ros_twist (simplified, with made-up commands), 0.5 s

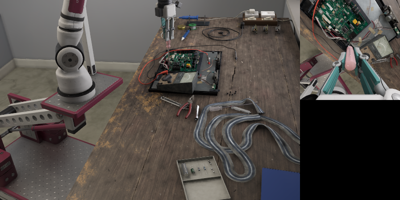R 609 347 211, 1 0 -100, 91 -42 1, 19. Camera 1353 -967 795, -47 71 -52, 86 51 -7

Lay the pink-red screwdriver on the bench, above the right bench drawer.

twist: {linear: {x: 0.035, y: -0.201, z: 0.137}, angular: {x: 0.33, y: -0.01, z: 0.39}}
gripper: {position: 0.010}
